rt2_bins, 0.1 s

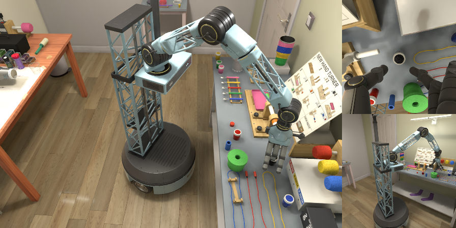R 802 -166 101, 0 0 -100, 15 -99 0, 56, tips 0 -41 176, 30 123 158, 0 38 178, -30 122 159. Base. Camera 743 -1064 1132, -35 62 -70, 88 47 -3

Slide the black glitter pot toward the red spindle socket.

0 129 129 127 130 126 132 161 128 128 128 128 128 128 128 128 128 128 128 128 128 128 128
